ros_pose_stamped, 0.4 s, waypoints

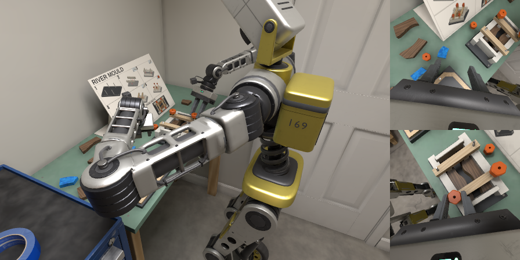R 359 -148 84, 16 52 -84, 96 -30 0, 30. L 427 156 135, 38 -45 -81, -77 -64 0, 65. Base. Camera -71 671 614, 39 -74 -55, -88 -48 2
right_pose: {position: {x: 0.3591, y: -0.1483, z: 0.0837}, orientation: {x: -0.773, y: -0.569, z: -0.226, w: 0.167}}
right_gripper: {position: 0.0297}
left_pose: {position: {x: 0.4269, y: 0.1562, z: 0.1349}, orientation: {x: 0.860, y: -0.405, z: 0.281, w: 0.132}}
left_gripper: {position: 0.0647}
base: {forward: 0.0000, left: 0.0000, turn_left: 0.000}

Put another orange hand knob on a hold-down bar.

right_pose: {position: {x: 0.3585, y: -0.1480, z: 0.0807}, orientation: {x: -0.772, y: -0.570, z: -0.226, w: 0.167}}
right_gripper: {position: 0.0000}
left_pose: {position: {x: 0.4269, y: 0.1563, z: 0.1349}, orientation: {x: 0.860, y: -0.405, z: 0.281, w: 0.132}}
